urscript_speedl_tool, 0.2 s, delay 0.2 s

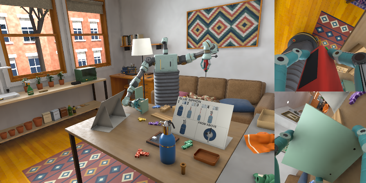R 27 619 1747, 83 0 -55, 0 100 0, 130, tips 0 -62 149, 67 36 148, -72 38 146. L 703 287 1857, 0 100 0, 21 0 -98, 39, tips 0 24 145, 21 -19 145, -28 -7 145. Base. Camera 705, -2 26 97, 100 7 0

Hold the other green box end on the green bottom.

speedl(in_tool([-0.004, 0.023, 0.001, 0.00, 0.00, 0.00]), a=5) # right
rq_move(48) # right
set_thumb([0.003, -0.075, 0.015]) # right
set_index([0.176, 0.049, 0.065]) # right
set_middle([-0.182, 0.049, 0.060]) # right
speedl(in_tool([0.000, 0.000, 0.000, 0.00, 0.00, 0.00]), a=5) # left
rq_move(212) # left
set_thumb([0.000, 0.000, 0.000]) # left
set_index([0.000, 0.000, 0.000]) # left
set_middle([0.000, 0.000, 0.000]) # left
set_base([0.000, 0.000, 0.00])
